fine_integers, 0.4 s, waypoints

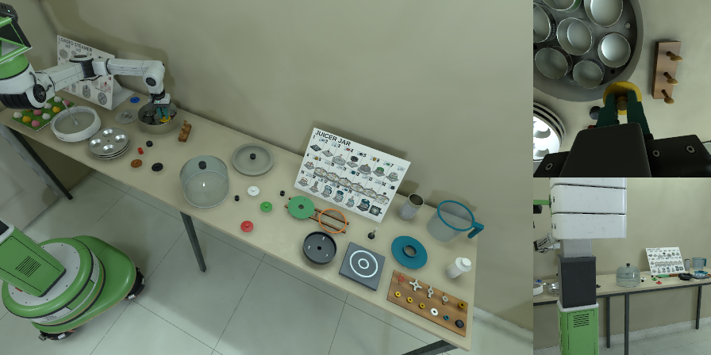R 756 -190 940, -1 0 -100, 48 -88 0, 16. Base. Camera -107 -1141 1977, 57 24 -79, 44 -90 4
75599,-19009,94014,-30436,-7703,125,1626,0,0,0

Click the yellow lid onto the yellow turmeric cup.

80320,-16064,92676,-30431,-7709,49,685,-1,22,2
